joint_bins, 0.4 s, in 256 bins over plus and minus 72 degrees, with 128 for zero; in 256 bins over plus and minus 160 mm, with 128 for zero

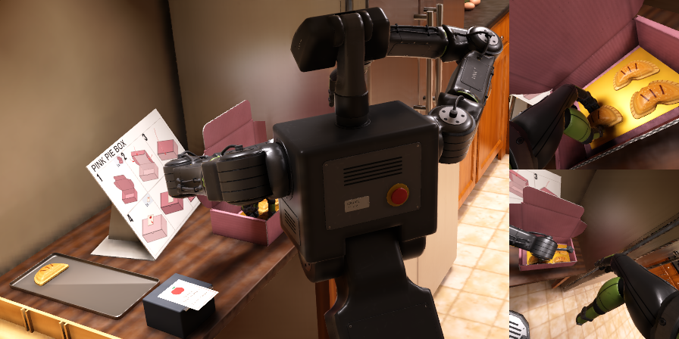R joints 111 44 -74 131 84 -101 85, 375 -128 359, 0 0 -100, 100 0 0, 96, tips 15 -12 123, 21 106 124, 4 106 125, -13 107 122, -28 104 102. L joints 69 16 -89 85 44 -95 112, 516 65 36, -11 -8 -99, -73 -67 14, 29, tips 15 -21 124, 23 -66 126, 6 -66 126, -10 -40 65, -22 -40 58. Torso joints 435. Base. Camera -1204 525 992, 88 -23 -41, -29 -95 -9

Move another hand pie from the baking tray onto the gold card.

128 128 128 128 128 128 128 255 128 128 128 128 128 128 128 128 128 128 128 128 128 128 128 127 127 125 126 128 131 129 71 128 128 128 128 128 128 128 128 128 128 128 128 128 128 128 129 128 128 128
